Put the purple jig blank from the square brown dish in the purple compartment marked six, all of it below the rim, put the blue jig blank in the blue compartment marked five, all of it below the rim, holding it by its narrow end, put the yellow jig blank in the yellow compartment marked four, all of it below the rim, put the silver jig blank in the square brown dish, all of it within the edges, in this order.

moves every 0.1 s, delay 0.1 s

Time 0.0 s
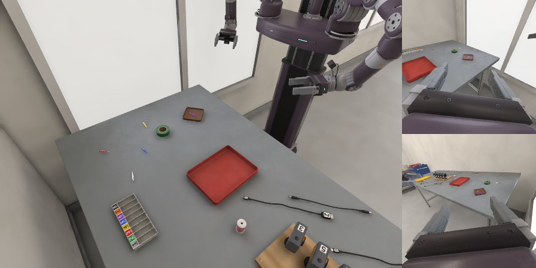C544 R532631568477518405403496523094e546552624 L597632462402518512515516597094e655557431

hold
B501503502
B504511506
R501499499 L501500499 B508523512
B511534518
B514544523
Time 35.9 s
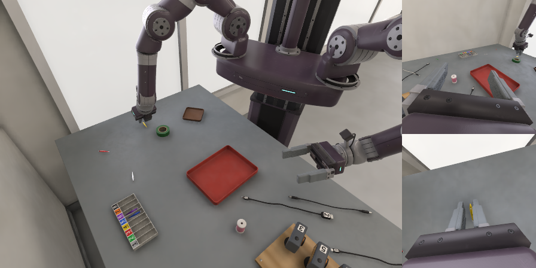C544 R430676458469584545583500556020e467562439 L566632353403519486489516598094e629557339

R501506501
R501503500
R501501500
hold
hold
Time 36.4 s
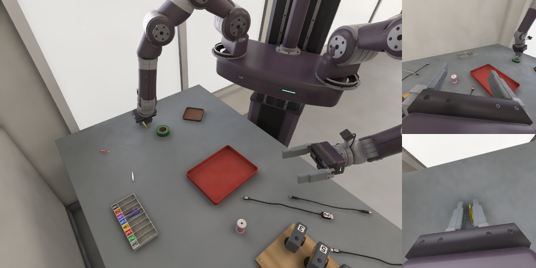C544 R430680459469584545583501556020e467565439 L566632353403518486489516598094e629557339

R500500500
R501499500
R501499500500500500492
hold
R500499501
hold
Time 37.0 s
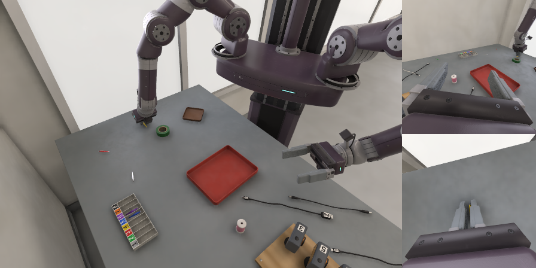C544 R430680459469584545583500556012e467565439 L566632353403519486489516598094e629557339

R501499501499500500488
hold
hold
hold
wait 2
R501492499500499500500
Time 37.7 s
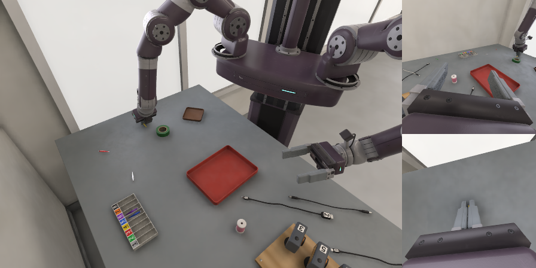C544 R430679459469584544583501556005e467565439 L566632353403519486489516598094e629557339

R501483495501497500500
R503473484502492501500
R504468473502486502500
R506469463502483502500
R507474456503482502500
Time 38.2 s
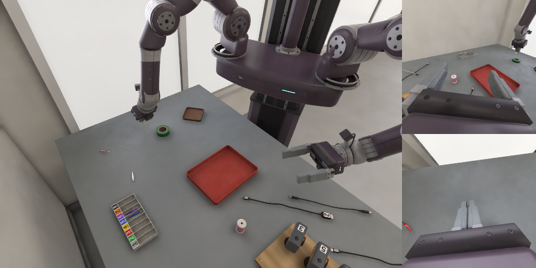C544 R431668450460582541573501568005e472556435 L566632353403518486489516598094e629557339

R508480451503481502500
R507484449502480503500
R507487447501480503500
R508490446501480503500
R509493447501481503500
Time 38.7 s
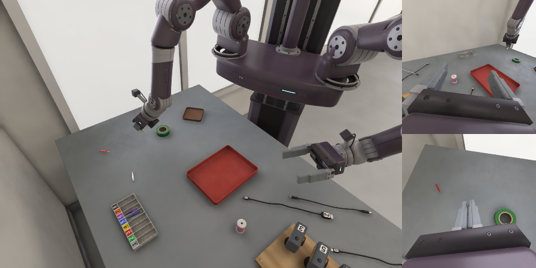C544 R435658423444578528545500589005e483548422 L566632353403518486489516598094e629557339

R508494446501480503500
R508496445500480503500
R508497445500480503500
R509499445500480503500
R509500445499480504500
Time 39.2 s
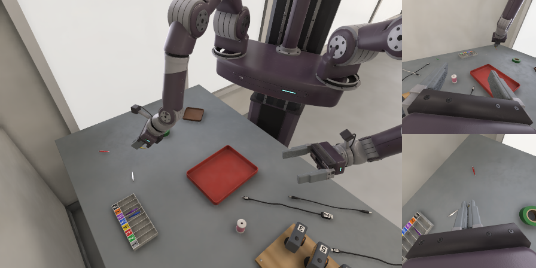C544 R439656394433574508512499599005e492549411 L566632353403519486489516598094e629557339

R509502445499480504500
R509503445499480503500
R510504445498480503500
R510505446498479503500
R510507446498479503500
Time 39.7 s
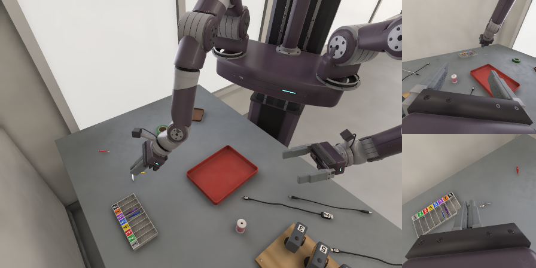C544 R444658364430569483477500597005e499555403 L566632353403519486489516598094e630557339

R510509447498480503500
R510511450497481503500
R508512455497482503500
R506510467498486502500
R504507479499491501500
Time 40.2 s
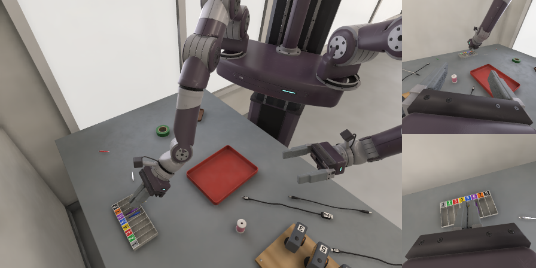C544 R448663338435565459446499584005e501568398 L566632353403519486489516598094e630557339

R503504489499495500500
R501502495499497500500
R500501499
hold
hold
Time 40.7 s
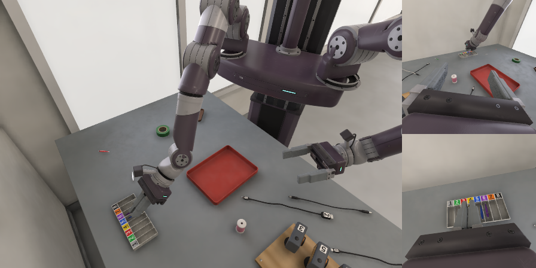C544 R449665333438564454441500580005e501572397 L566632353403518486489516598094e630557339

hold
hold
R500499502
R499499502
R499499502
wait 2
R497505499
R493511497
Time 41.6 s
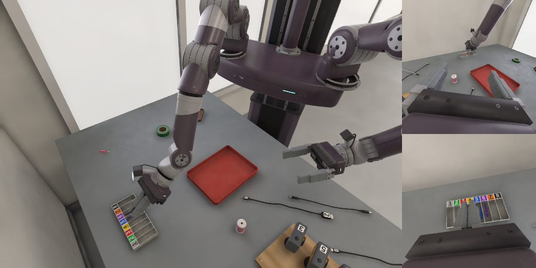C544 R449665333438564454441500580005e501572398 L566632353403518486489516598094e630557339

R493515498
R496514499
R499512501
R500508501
R501504501
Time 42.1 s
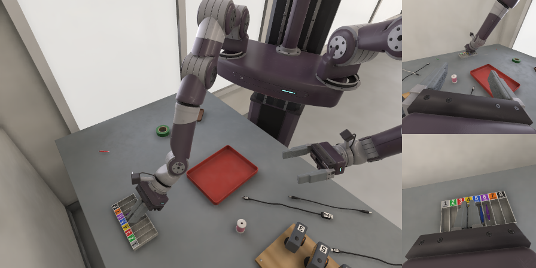C544 R447673332438564455441500581005e500580397 L566632353403519486489516598094e630557339

R500502501
hold
hold
hold
R500499501500500500510
hold
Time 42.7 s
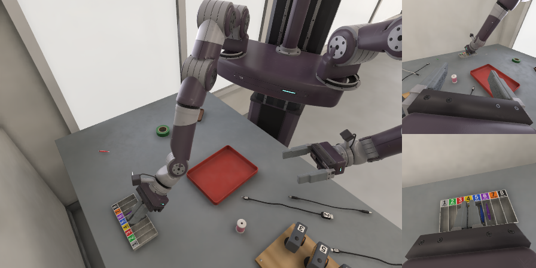C544 R447674332438564454441500580006e500582397 L566632353403518486489516598094e630557339

hold
hold
R500498502
R500493503500499500500
R499488504501499499500
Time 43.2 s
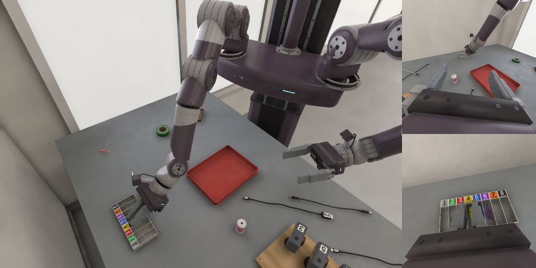C544 R447674332438564455441500580016e500582397 L566632353403518486489516598094e630557339

R499488504506496498500
R498489504511493497500
R497490506514491496500
R498489507514490495500
R498490509514488494500
